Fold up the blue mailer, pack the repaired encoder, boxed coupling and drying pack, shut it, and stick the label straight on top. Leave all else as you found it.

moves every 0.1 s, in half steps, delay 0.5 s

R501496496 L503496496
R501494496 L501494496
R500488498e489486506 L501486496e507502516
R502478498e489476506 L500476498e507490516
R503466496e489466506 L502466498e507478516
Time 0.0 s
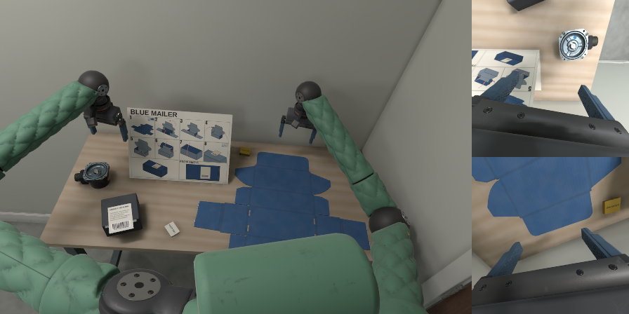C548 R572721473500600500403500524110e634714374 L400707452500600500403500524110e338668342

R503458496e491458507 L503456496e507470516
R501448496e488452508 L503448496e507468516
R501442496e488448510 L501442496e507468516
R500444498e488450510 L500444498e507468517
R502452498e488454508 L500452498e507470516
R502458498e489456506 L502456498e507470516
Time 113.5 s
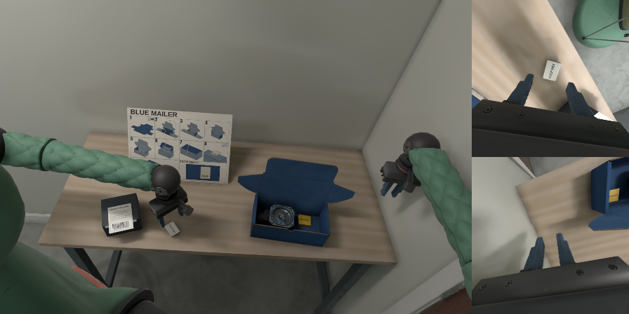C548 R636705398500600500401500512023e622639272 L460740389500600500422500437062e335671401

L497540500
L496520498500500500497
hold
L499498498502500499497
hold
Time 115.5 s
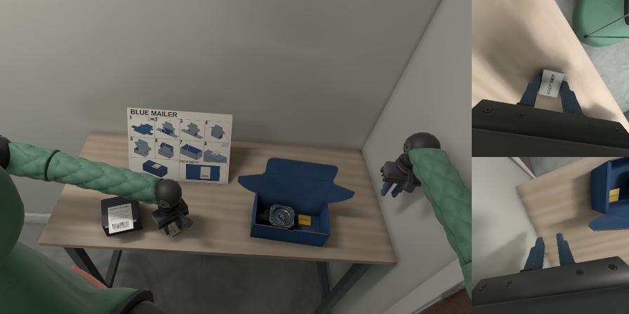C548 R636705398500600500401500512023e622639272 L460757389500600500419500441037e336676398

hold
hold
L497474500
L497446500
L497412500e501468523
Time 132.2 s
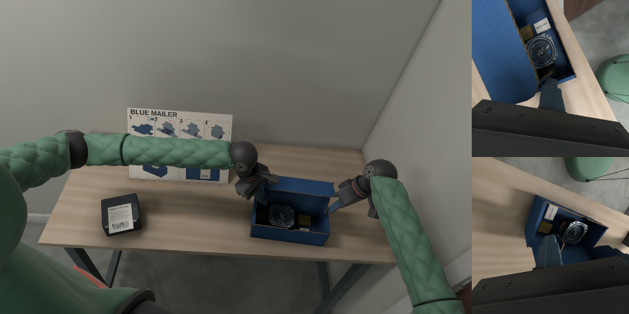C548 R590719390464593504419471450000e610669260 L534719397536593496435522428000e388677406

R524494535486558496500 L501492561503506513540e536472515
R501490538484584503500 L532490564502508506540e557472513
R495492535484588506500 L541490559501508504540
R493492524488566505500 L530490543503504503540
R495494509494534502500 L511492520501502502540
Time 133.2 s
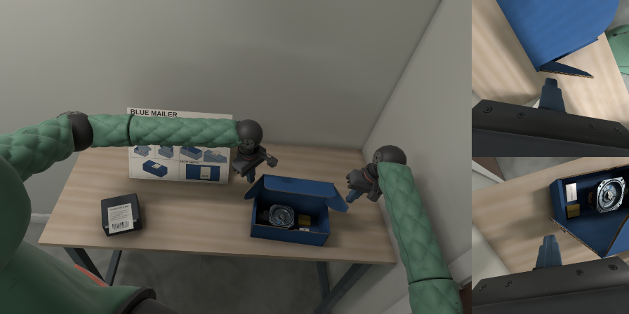C548 R607718400479598502403479512000e608669271 L526717416514599498427509432000e391666413

L499498498
hold
hold
hold
hold
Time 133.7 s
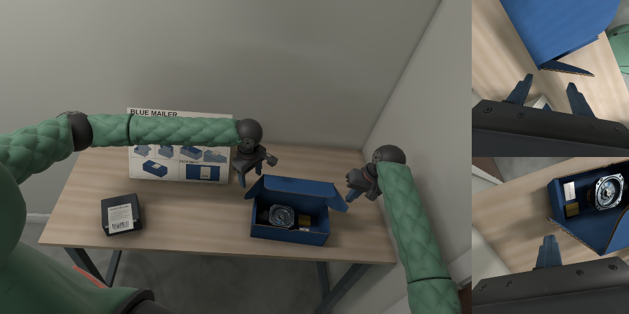C548 R607718400479598502403479512000e608670271 L526717416514599498427509432064e391665413

R495496497
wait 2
R499496498
hold
R495496497 L497496497
R484496487503502500500 L504496489503502500500
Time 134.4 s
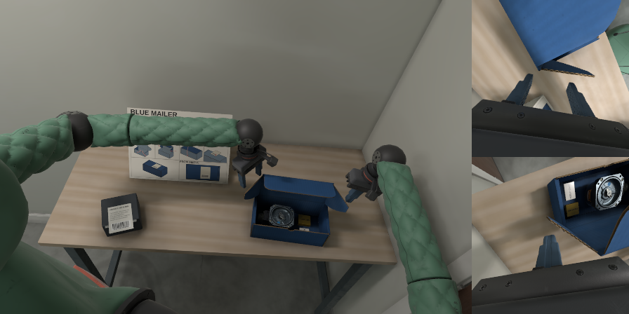C548 R607718400479598502403479512000e608670271 L526717416514599498427509432064e391665413

R471496477504502499500 L513496479504502499500
R462498477 L525496474
R458496483 L532496476
R455496493 L538496484e552498494
R456496500 L538498489e553494495
R463496502 L533498493
R474498500 L521498493502500499500
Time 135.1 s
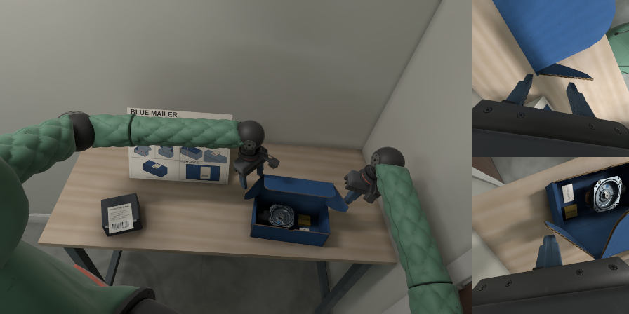C548 R604718397479598504403479513000e608670268 L527717415514599499427510433064e393665413

R482500494506500501500 L508500491513500497500
R488502489512500498500 L500502484525500495500
R494502484519500498500 L496506483530500496500
R496504483523500497500 L496510483530500496500
R496510483529500497500 L496516485529500494497
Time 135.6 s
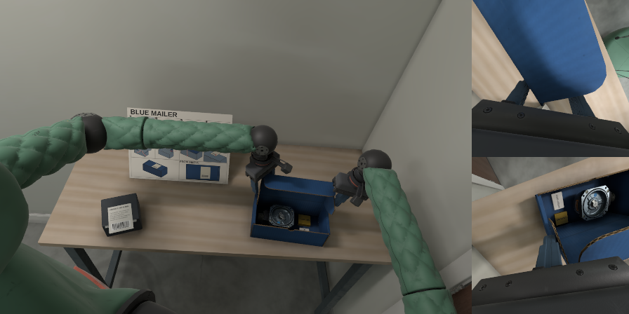C548 R595718396480598504403479513000e607672266 L537717411514599500427510433064e402665412

R494514484530500496500 L495522488529500494509e511506494
R494514484532500495500 L497524490532500495500e513504494
R494512487532500495500 L496522493532500495500e516504494
R494514487532500497500 L496520493530500496500
R497512487529500497500 L496516495532502497500
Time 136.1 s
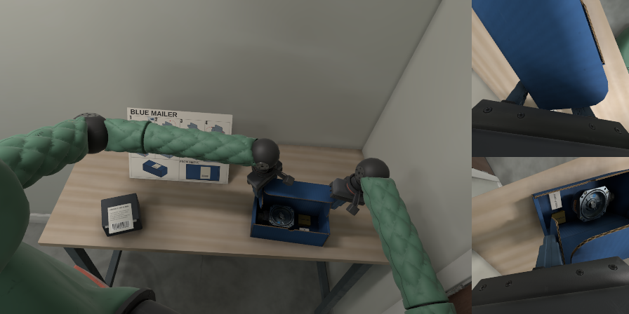C548 R593719393481597516403480510000e608672258 L538719408516597518427524436064e403665411

R505502481523500497500 L496514498534510503500
R511486475516500497500 L494510499535522510500e526478507
R506464469506502498500 L494504505538536524500e530454517
R498448466495504497500 L493496511539546535500e538438523
R491436461488506495500 L495492512538554543500e542426525
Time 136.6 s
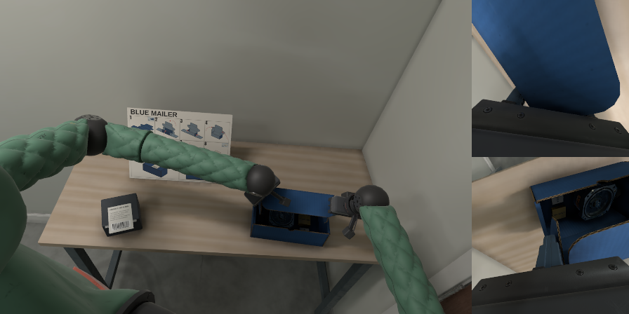C548 R592723390485591539402481505000e607673240 L538724406520589541428542444063e403666411

R483438457485508494500 L496490511534554547500e546422524
R465454461488508492500 L499488511528548544500e544428518
R448476468492506491500 L498488507522536536500e540444511
R431500476494504489500 L498490504513524525500
R428518485495504488500 L498492501507514515500
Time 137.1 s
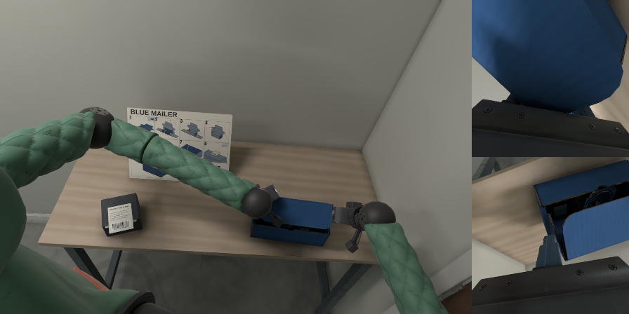C548 R594719383488585551402483504000e609667229 L537726407522574563413545478063e408659414

R429524489497502490500 L497496500504508507500
R436524491498502491500 L497496500
R448518494499502493500
R458514493499502493500
R476506496
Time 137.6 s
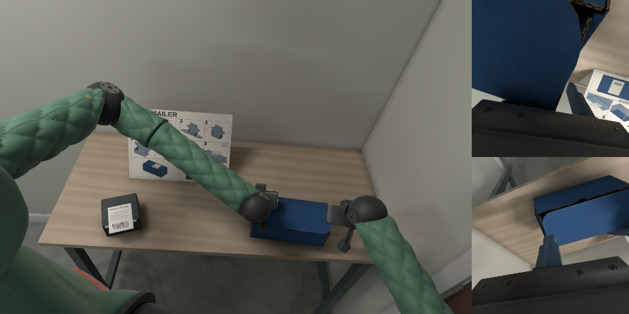C548 R584710375497590543401491511000e612662227 L537724409524567570403513520063e416642419

hold
hold
hold
hold
hold
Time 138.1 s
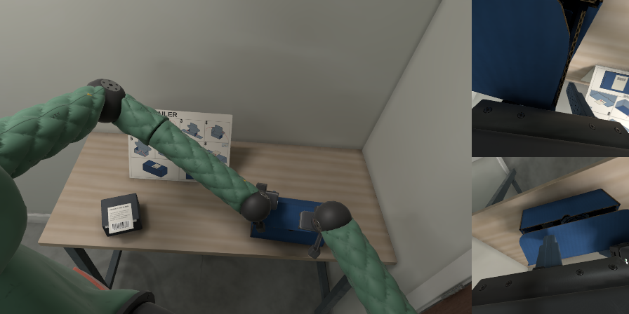C548 R571716373504591542401499513000e607671230 L537724409524567570403509524063e417641419

hold
R499498498
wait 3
R499510508500496500500 L497498497500496500500
R501524517500494500500
R503532523 L497498497500496500500
R502530524
R501526530
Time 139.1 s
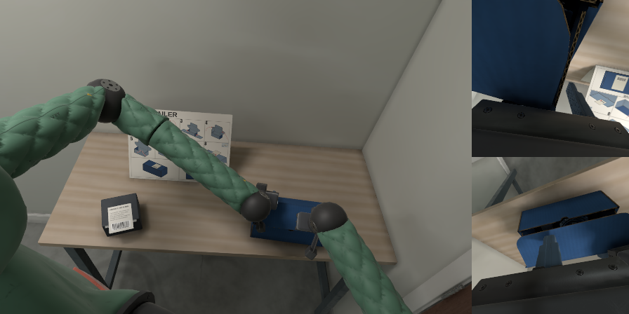C548 R569717373506591542401500514000e606672230 L537724409524567570403509524063e417641419

R501522533
R500516526 L496496498504500499500
R499510514 L496498495507500499500
R497512503 L496500493514500499500
R495518494 L495502488523502497500e531506487
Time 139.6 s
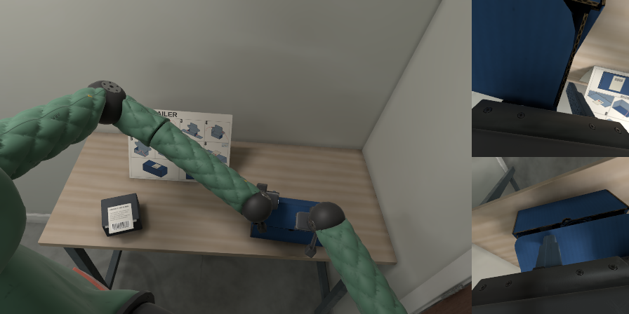C548 R570724378504591542401500511000e605675233 L537724409522567571403510521063e417642419

R496520485 L496506485529502497500e538508484
R498510481 L496508485529500497500e536516481
R495488475494500499500 L496512485e527518483
R493466472490500500500 L496516485507500499500
R493454482483500501500 L495514491503500500500
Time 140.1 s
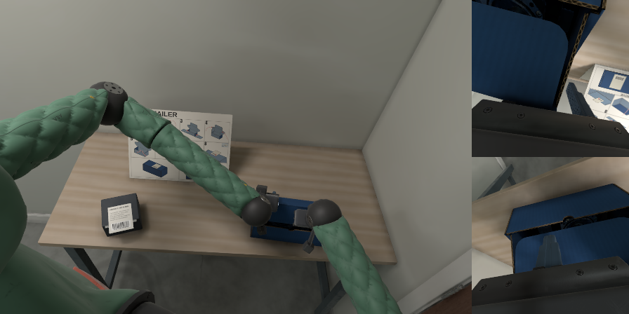C548 R571728382504591542401500511000e602680237 L537724409522562575403509521063e418642418

R497456497478500502500 L495514491
R501468523474500503500 L495512494
R503482539477500503500 L495512494
R502502540481500502500
R500524526486500501500
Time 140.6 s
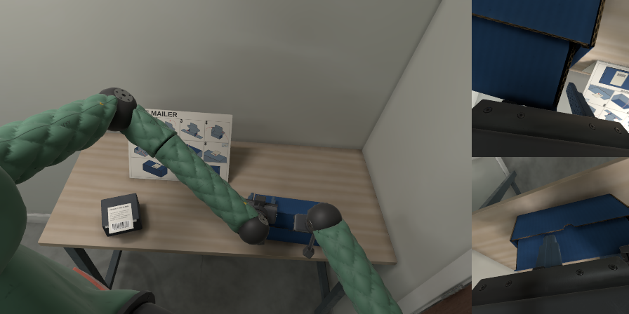C548 R570727377504592538401500511000e603677235 L537727405523550583403508523063e424644415

R498542510
R499552498497500500500
R496548493
R498536494
R497518497
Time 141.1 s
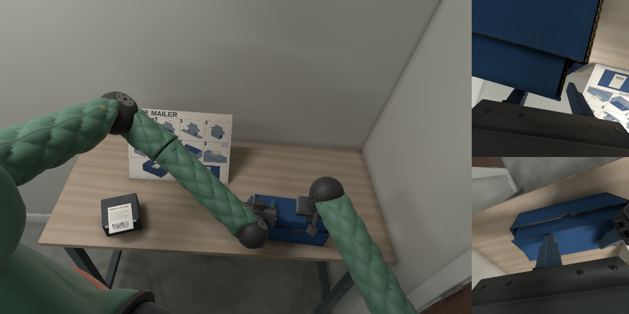C548 R571724383502598520401500511000e603679250 L537729405524549584403508523063e425647414

hold
R497498500
hold
L499492498
R497498500 L499472498497500500500e502484506
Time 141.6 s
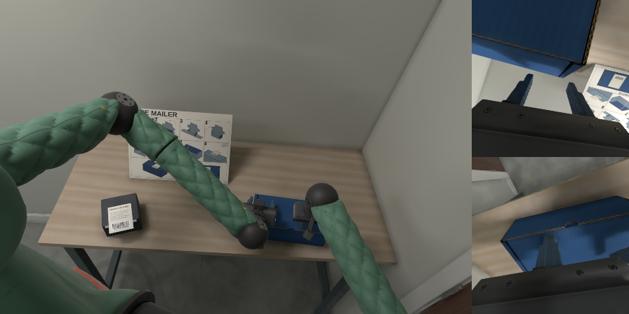C548 R571735383502598517401500511000e601683251 L536730404523549584403507523063e425647414

R497494500 L497452500493500501460e495474512
R497474500 L495448504477500503460e477472519
R494450499502498499530 L495462504460500505460e458480522
R486430496505492493500 L494478505445500506460e450488521
R475426492511484488500 L493488504435500507500e447496518
R463444486518474480500 L494494502430500509500e449502514
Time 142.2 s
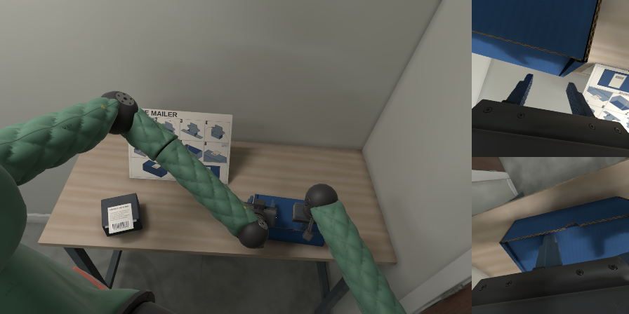C548 R571735383502598517401500511000e600683251 L537728404523550583403507523063e425646414

R452466483525468474500 L496494501430502509500
R439482480531460469500 L496490501430502509500
R434488479533454465500 L494490499434500508500e476518499
R428488479535452464500 L494488499440500506500e486520496
R428486479535452464500 L496490498451500504500e496522493
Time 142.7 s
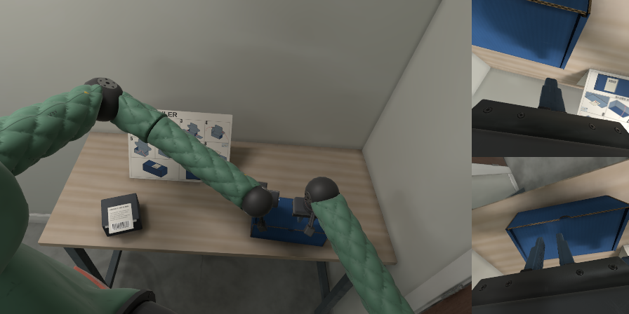C548 R569725383504598520400502507023e603679251 L536720405521574564403510520000e413640420

R425484479535452464500 L496492501463500505500
R425484479535452464500 L496494498473500504500
R417486478538452464500 L496496498484500503500
R410488476536452465500 L497496497
R393492477535452464500
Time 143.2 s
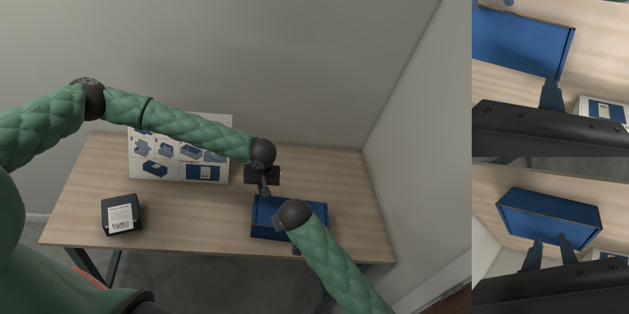C548 R554718378517585550409533476030e605675241 L535719406515599506402514513000e404643421

R380496480533456465500e471538490
R369504486528464471500
R367508490523470478500
R366514494517476483500
R364518493514480486500
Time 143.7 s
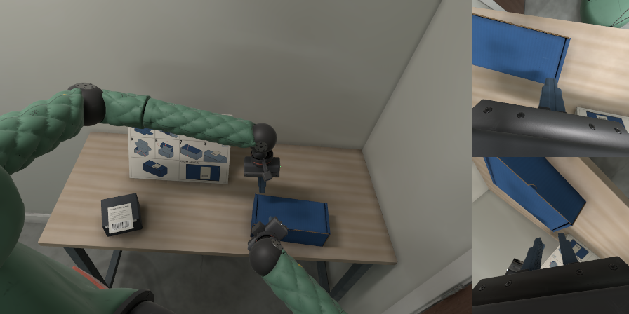C548 R534715373513559580440568459030e604675229 L535718406512598485401514510000e403646420

R368518494513482487500e433572529
R366518494513482487500e431570533
R367518496513482487500e428566536
R367518496513482487500e427562534
R368520494511484488500e427556534
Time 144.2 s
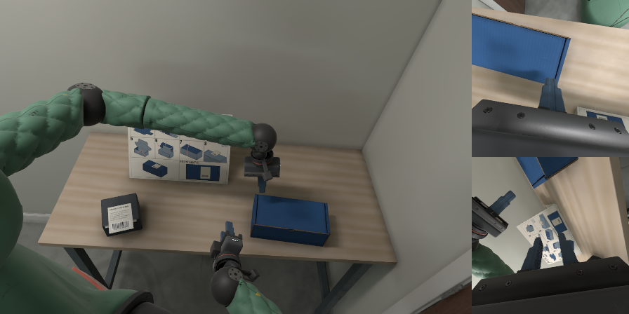C548 R502717369497537593471588463030e591691228 L535718406512598485401514510000e403646420

R367520493511484488500e427552537
R370520493511482488500e430548537
R377518495511482488500e432542538
R388516496511486488500e440536537
R402518498510488490500
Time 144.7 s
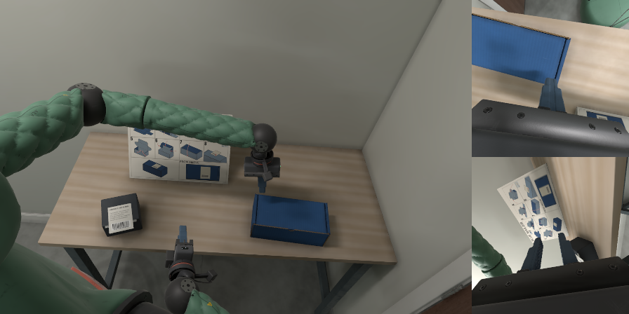C548 R469722368486528595487595471030e572709234 L535718406512598485401514510000e403646420

R424530506508490494500
R445540515505492496500
R464542519
R482536520
R493520511
